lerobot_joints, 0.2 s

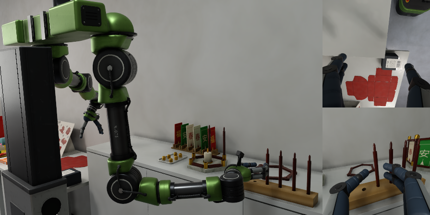R joints 51 -4 99 89 -81 5, 538 -465 116, 98 -18 0, -18 -98 0, 32, tips 0 -25 145, 12 24 146, -12 24 147. L joints 42 73 4 154 107 138, 529 683 85, 0 0 -100, -100 0 0, 126, tips 0 75 145, 12 -74 147, -12 -74 147. Torso joints 761. Base. Camera -490 -996 509, 70 70 -14, 71 -71 -3
{"right_j1.pos": 51.0, "right_j2.pos": -4.3, "right_j3.pos": 99.0, "right_j4.pos": 89.2, "right_j5.pos": -80.8, "right_j6.pos": 4.8, "right_grip.pos": 25, "right_thumb_x.pos": 0.0, "right_thumb_y.pos": -25.1, "right_thumb_z.pos": 145.3, "right_index_x.pos": 11.5, "right_index_y.pos": 23.8, "right_index_z.pos": 146.5, "right_middle_x.pos": -11.5, "right_middle_y.pos": 24.1, "right_middle_z.pos": 146.7, "left_j1.pos": 41.7, "left_j2.pos": 72.7, "left_j3.pos": 3.6, "left_j4.pos": 153.5, "left_j5.pos": 106.6, "left_j6.pos": 137.6, "left_grip.pos": 100, "left_thumb_x.pos": 0.0, "left_thumb_y.pos": 75.2, "left_thumb_z.pos": 145.4, "left_index_x.pos": 11.5, "left_index_y.pos": -74.1, "left_index_z.pos": 146.5, "left_middle_x.pos": -11.5, "left_middle_y.pos": -74.1, "left_middle_z.pos": 146.5, "t1.pos": 761.1, "forward.pos": 0.0, "left.pos": 0.0, "turn_left.pos": 0.0}

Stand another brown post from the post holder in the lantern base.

{"right_j1.pos": 49.0, "right_j2.pos": -2.1, "right_j3.pos": 96.7, "right_j4.pos": 89.0, "right_j5.pos": -78.8, "right_j6.pos": 4.7, "right_grip.pos": 25, "right_thumb_x.pos": 0.0, "right_thumb_y.pos": -24.6, "right_thumb_z.pos": 145.2, "right_index_x.pos": 11.5, "right_index_y.pos": 23.9, "right_index_z.pos": 146.4, "right_middle_x.pos": -11.5, "right_middle_y.pos": 24.8, "right_middle_z.pos": 146.5, "left_j1.pos": 41.7, "left_j2.pos": 72.6, "left_j3.pos": 3.9, "left_j4.pos": 153.5, "left_j5.pos": 106.7, "left_j6.pos": 137.5, "left_grip.pos": 100, "left_thumb_x.pos": 0.0, "left_thumb_y.pos": 75.2, "left_thumb_z.pos": 145.4, "left_index_x.pos": 11.5, "left_index_y.pos": -74.1, "left_index_z.pos": 146.5, "left_middle_x.pos": -11.5, "left_middle_y.pos": -74.1, "left_middle_z.pos": 146.5, "t1.pos": 761.1, "forward.pos": 0.0, "left.pos": 0.0, "turn_left.pos": 0.0}
